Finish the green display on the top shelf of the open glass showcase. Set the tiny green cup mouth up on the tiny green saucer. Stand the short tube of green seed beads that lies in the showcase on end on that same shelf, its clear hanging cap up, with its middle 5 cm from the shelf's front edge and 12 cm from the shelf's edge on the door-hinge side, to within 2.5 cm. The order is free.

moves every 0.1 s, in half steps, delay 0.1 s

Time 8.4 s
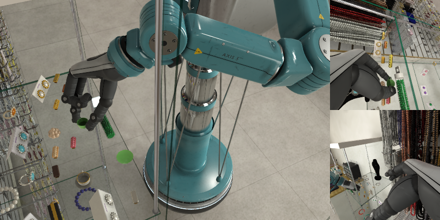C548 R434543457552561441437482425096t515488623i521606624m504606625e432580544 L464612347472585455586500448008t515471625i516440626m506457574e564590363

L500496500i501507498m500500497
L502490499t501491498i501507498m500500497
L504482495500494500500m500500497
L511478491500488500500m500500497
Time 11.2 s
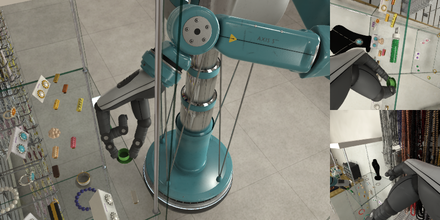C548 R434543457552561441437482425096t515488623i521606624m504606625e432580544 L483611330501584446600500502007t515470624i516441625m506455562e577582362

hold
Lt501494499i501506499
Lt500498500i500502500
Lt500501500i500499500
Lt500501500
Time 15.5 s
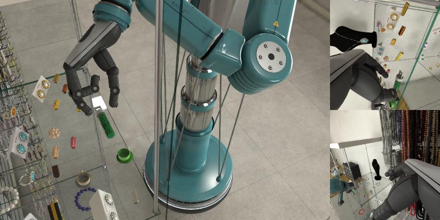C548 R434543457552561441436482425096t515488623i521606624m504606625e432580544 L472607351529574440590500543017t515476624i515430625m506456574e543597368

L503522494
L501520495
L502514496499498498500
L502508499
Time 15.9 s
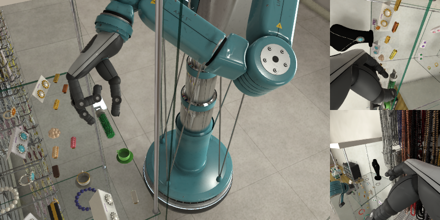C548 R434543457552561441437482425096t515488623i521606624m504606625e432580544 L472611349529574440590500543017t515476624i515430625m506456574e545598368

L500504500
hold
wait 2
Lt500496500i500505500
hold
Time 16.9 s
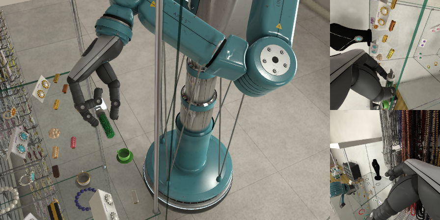C548 R434543457552561441437482425096t515488623i521606624m504606625e432580544 L473612349530574440590500544010t515471624i515436626m506456574e545599368

Lt500496500i500505500
Lt500496500i501505500
Lt500501500i500503500
Lt500497499i501505498
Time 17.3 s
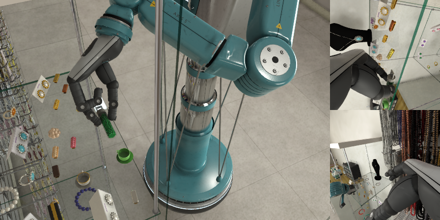C548 R434543457552561441437482425096t515488623i521606624m504606625e432580544 L473612349530574440590500544004t515467624i516441626m506456574e545599368

Lt501492498i502508497m500500497
Lt501492498i501506498
L500498500t500495499i500503499m500500497
L500494500m500500497
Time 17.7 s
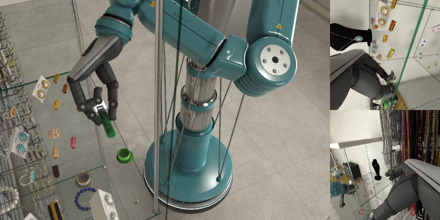C548 R434543457552561441437482425096t515488623i521606624m504606625e432580544 L473612349530574440590500544003t515467624i516442625m506456572e545599368

L499488498502500503500m500500497
L500482496507496508500t501496499m500500497
L501478490510492513500
L502480487513490518500
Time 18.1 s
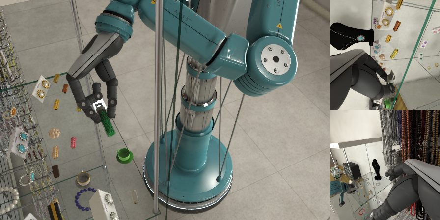C548 R434543457552561441437482425096t515488623i521606624m504606625e432580544 L473610349529576442589501545004t515467624i516442625m507456568e545598368

L502484483517488522500
L502486483519486526500
L502488483520484528500
L502488480521484529500
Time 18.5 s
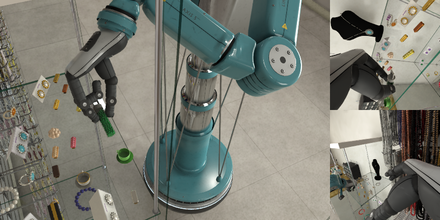C548 R434543457552561441437482425096t515488623i521606624m504606625e432580544 L473607346520586454584509554004t515467624i516442625m507456567e547598367

L502490480521484529500
L503490482520484528500
L503492482520484528500
L504492479519482529500
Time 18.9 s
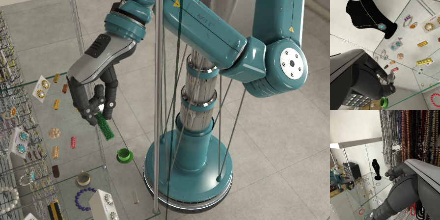C548 R434543457552561441437482425096t515488623i521606624m504606625e432580544 L472605342506595471574516565004t515467624i516442625m507456567e550599367

L505492481519482529500
L505494481521484529500
L505496481521484529500
L507496480520484528500
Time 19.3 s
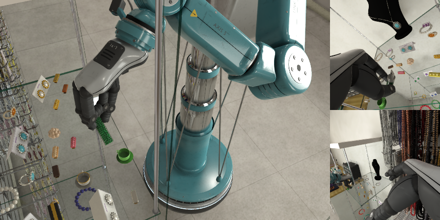C548 R434543457552561441437482425096t515488623i521606624m504606625e432580544 L473603339487598485561519577004t515467624i516442625m507456567e554602369

L507496480520484528500
L506496483520484528500
L508496482520482528500
L508498482520482528500
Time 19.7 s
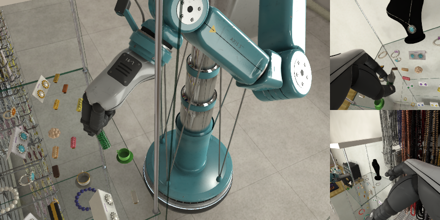C548 R434543457552561441437482425096t515488623i521606624m504606625e432580544 L473602335468595499547517586004t515467624i516442625m507456567e556606371

L508500482520484528500
L508500482519484529500
L508500482519482529500
L508500482520482528500
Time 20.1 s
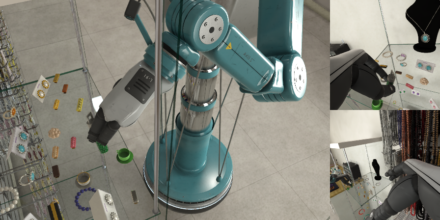C548 R434543457552561441437482425096t515488623i521606624m504606625e432580544 L474601331448585507532512594004t515467624i516442625m507456567e557612375

L508500482519484526500
L507500484517486522500
L506502490513488518500
L505502493507492512500
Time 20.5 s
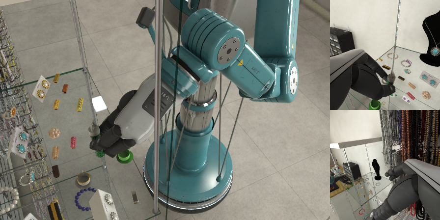C548 R434543457552561441437482425096t515488623i521606624m504606625e432580544 L475601328432572512519502598004t515467624i516442625m507456567e556616379

L501500495504496507500
hold
hold
hold
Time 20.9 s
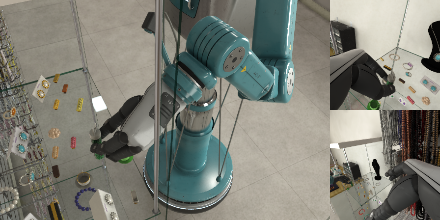C548 R434543457552561441437482425096t515488623i521606624m504606625e432580544 L476601326427567512516499599004t515467624i516442625m507456567e556618381

L501502502
L500506500
L500512500
L502514499
L502514499
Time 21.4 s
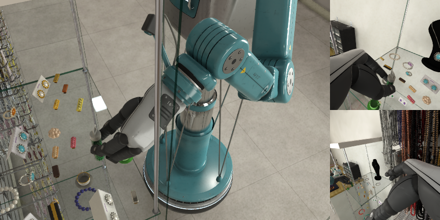C548 R434543457552561441437482425096t515488623i521606624m504606625e432580544 L476602327427567512516499599004t515467624i516442625m507456567e556619381

L500512500
L500508500
L500504500
hold
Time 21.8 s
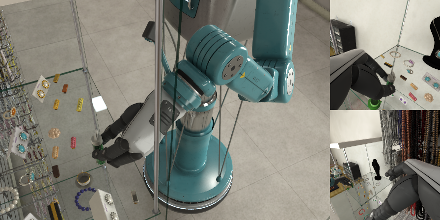C548 R434543457552561441437482425096t515488623i521606624m504606625e432580544 L476605326427567512516499599004t515467624i516442625m507456567e557620383

hold
Lt500498499i500502499
Lt499500500i500501500
Lt500501500i500499500
Lt500502500i500498500
Lt500502500i500497500
Lt500503500i499497500
Lt500508500i499491500m500500502
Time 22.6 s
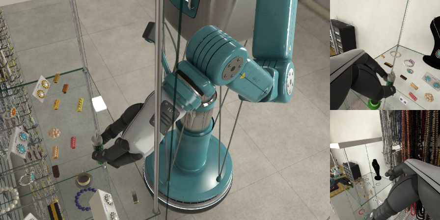C548 R434543457552561441437482425096t515488623i521606624m504606625e432580544 L476605326427567512516499599007t515470624i516440625m507456567e557620383

Lt500506500i500491500m500501504
Li500493500
Lm500501503
Lt500501500m500500502
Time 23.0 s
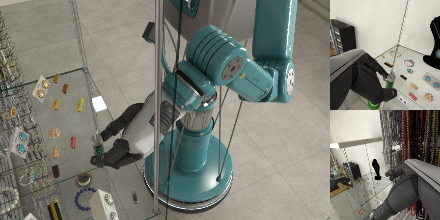C548 R434543457552561441437482425096t515488623i521606624m504606625e432580544 L476605326427567512516499599017t515476624i515431626m507457571e557620383

Lm500500502
L502498499
L506496499m500499502
L516492500
L527486503
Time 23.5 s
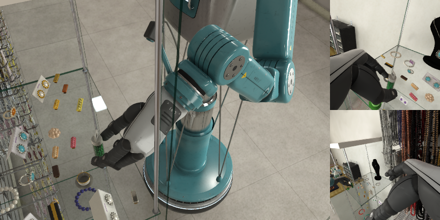C548 R434543457552561441437482425096t515488623i521606624m504606625e432580544 L477604326427567512516499599019t515477624i515429626m507457574e557620382

L535480510
L545472518
L554470526
L558468533
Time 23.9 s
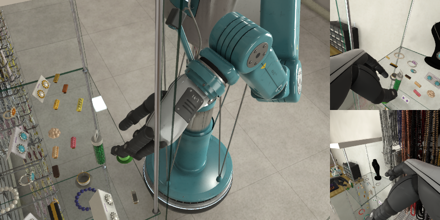C548 R434543457552561441437482425096t515488623i521606624m504606625e432580544 L485599329427567512515500599019t515477624i515429626m507456575e562620382

L555470535
L548474532
L540480526e524498502
L526486517
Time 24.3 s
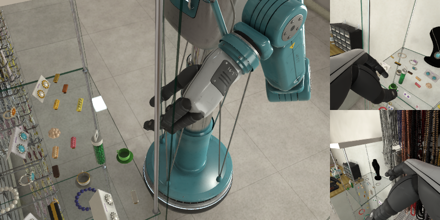C548 R434543457552561441437482425096t515488623i521606624m504606625e432580544 L497593336427567511515500599019t515477624i515429626m507456575e568620384

L515492510
hold
hold
hold
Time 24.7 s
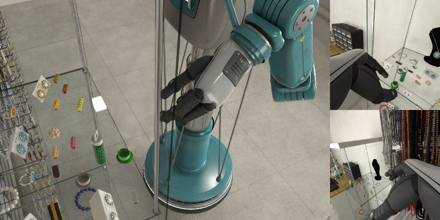C548 R434543457552561441437482425096t515488623i521606624m504606625e432580544 L500592338427567512515499599019t515477624i515429626m507456575e570620384

hold
hold
hold
hold
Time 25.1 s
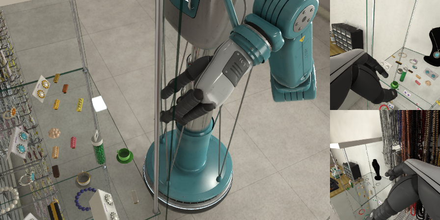C548 R434543457552561441437482425096t515488623i521606624m504606625e432580544 L500592338427567512516499599019t515477624i515429626m507456575e570620384

hold
hold
hold
hold
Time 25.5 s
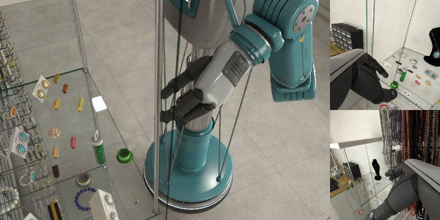C548 R434543457552561441437482425096t515488623i521606624m504606625e432580544 L500592338427567512516499599019t515477624i515429626m507456575e570620384

done
